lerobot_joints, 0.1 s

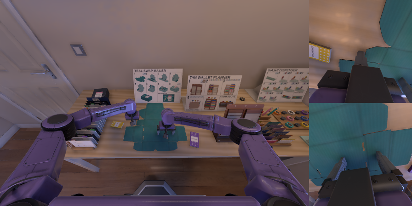R joints 71 29 82 93 -82 -88 93, 470 -79 15, 0 0 -100, 1 -100 0, 94. L joints 78 30 76 76 -74 -80 72, 554 156 12, 1 0 -100, 1 -100 0, 0. Torso joints 798. Base. Head 0 48. Camera 127 0 713, 67 0 -74, 0 -100 0
{"right_j1.pos": 71.4, "right_j2.pos": 29.2, "right_j3.pos": 81.7, "right_j4.pos": 92.7, "right_j5.pos": -82.0, "right_j6.pos": -87.9, "right_j7.pos": 92.5, "right_grip.pos": 100, "left_j1.pos": 77.6, "left_j2.pos": 30.3, "left_j3.pos": 75.8, "left_j4.pos": 76.2, "left_j5.pos": -73.7, "left_j6.pos": -79.8, "left_j7.pos": 71.6, "left_grip.pos": 0, "t1.pos": 798.3, "forward.pos": 0.0, "left.pos": 0.0, "turn_left.pos": 0.0, "pan.pos": 0.0, "tilt.pos": 47.9}

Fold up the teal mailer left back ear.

{"right_j1.pos": 70.6, "right_j2.pos": 28.6, "right_j3.pos": 81.4, "right_j4.pos": 91.1, "right_j5.pos": -82.7, "right_j6.pos": -86.8, "right_j7.pos": 91.5, "right_grip.pos": 100, "left_j1.pos": 77.3, "left_j2.pos": 28.9, "left_j3.pos": 75.8, "left_j4.pos": 75.0, "left_j5.pos": -73.4, "left_j6.pos": -79.8, "left_j7.pos": 71.7, "left_grip.pos": 0, "t1.pos": 797.6, "forward.pos": 0.0, "left.pos": 0.0, "turn_left.pos": 0.0, "pan.pos": -0.1, "tilt.pos": 47.8}
